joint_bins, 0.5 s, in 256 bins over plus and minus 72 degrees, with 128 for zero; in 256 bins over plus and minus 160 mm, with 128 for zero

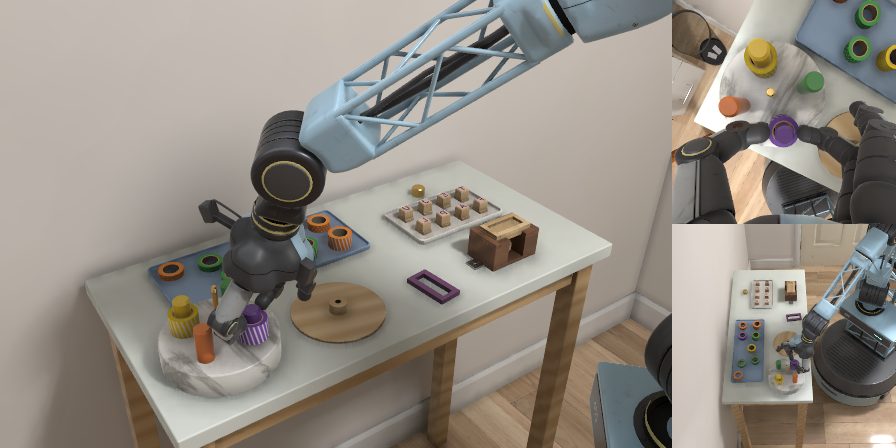R joints -23 9 -21 118 -9 37 117, 653 -2 78, 29 -13 -95, -31 -95 4, 32, tips 0 -29 158, 30 94 176, 0 26 161, -30 94 176. Torso joints 272. Camera 368 702 676, 19 -83 -52, -98 -22 -1

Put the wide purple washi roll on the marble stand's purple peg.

128 129 128 129 128 127 128 29 128 126 129 128 128 128 128 132 130 128 128 128 128
